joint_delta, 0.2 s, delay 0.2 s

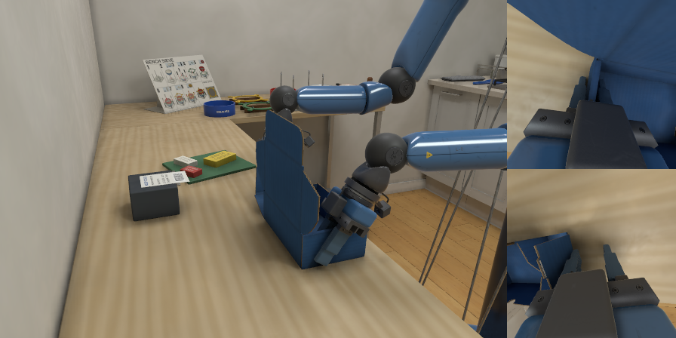R joints 4 19 73 13 -77 -5, 610 -204 38, 27 21 -94, 2 -98 -21, 44. L joints -14 11 77 -10 -56 19, 614 113 25, 56 1 -83, 2 -100 0, 22. Torso joints 818. Base. Camera 909 673 432, -27 -90 -35, -96 29 -1

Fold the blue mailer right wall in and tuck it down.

R550427577765577477501 L498501480490525511500 B500500500
